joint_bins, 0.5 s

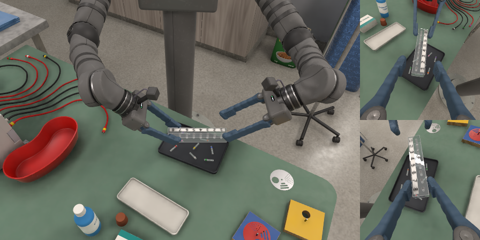R joints 64 10 -46 57 -125 99 -92, 655 43 961, -6 70 -71, 100 9 0, 33. L joints 53 33 -28 71 -120 110 -99, 643 191 999, 7 -80 -60, -100 -9 0, 64. Camera 1121 103 1577, -64 -6 -77, -9 100 0

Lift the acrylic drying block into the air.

128 128 128 128 128 128 128 0 124 125 127 127 128 122 128 98
